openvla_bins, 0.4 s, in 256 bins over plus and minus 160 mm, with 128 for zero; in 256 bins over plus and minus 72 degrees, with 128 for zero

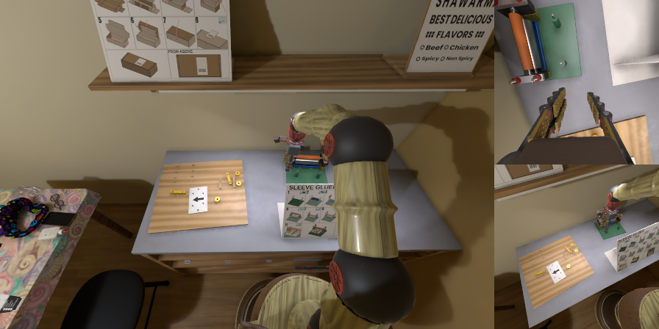R 214 -3 961, 0 60 80, -17 79 -59, 47. Base. Camera 932, 0 -61 -79

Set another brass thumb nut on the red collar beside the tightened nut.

57 152 120 128 114 109 90 128 128 128
